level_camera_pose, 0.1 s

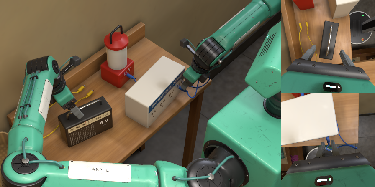R 173 1233 1100, -26 95 19, 61 0 80, 22. L -204 1144 929, 29 94 17, 51 0 -86, 85. Base. Camera 1311, 1 76 65, 100 -1 0
R543808525474595519561500580022 L449786482529594517551500414085 B500500500

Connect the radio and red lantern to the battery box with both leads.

R543800522476595521567500574022
